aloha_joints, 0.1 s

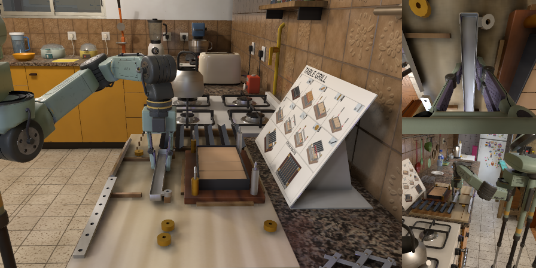R joints -57 107 71 123 -115 -96 32, 589 -57 33, -1 0 -100, 98 -22 -1, 27. Torso joints 579. Base. Camera 481 -860 401, 25 91 -34, 97 -26 1
[-0.993, 1.870, 1.237, 2.147, -2.009, -1.678, 0.563, 0.22, 0.579, 0.000, 0.000, 0.000]

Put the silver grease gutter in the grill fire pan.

[-0.993, 1.871, 1.235, 2.146, -2.010, -1.679, 0.563, 0.13, 0.579, 0.000, 0.000, 0.000]
